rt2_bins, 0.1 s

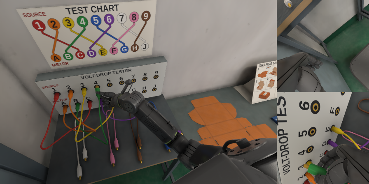R 578 -48 1115, 64 76 15, 40 -16 -90, 14, tips 12 27 104, 20 53 105, 6 53 104, -9 36 47, -18 35 43. L 123 223 793, -34 6 -94, -94 4 34, 81, tips 13 10 103, 18 -89 104, 3 -90 105, -11 -90 102, -24 -88 86. Base. Head -26 47. Camera 123 -35 1574, 61 -30 -73, -43 -90 0

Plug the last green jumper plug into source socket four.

0 128 129 125 139 145 125 253 128 128 128 128 128 128 128 128 128 128 128 128 128 128 128 128 128 128 128 128 128 0 128 128 128 128 128 128 128 128 128 128 128 128 128 128 128 128 128 128 128 128
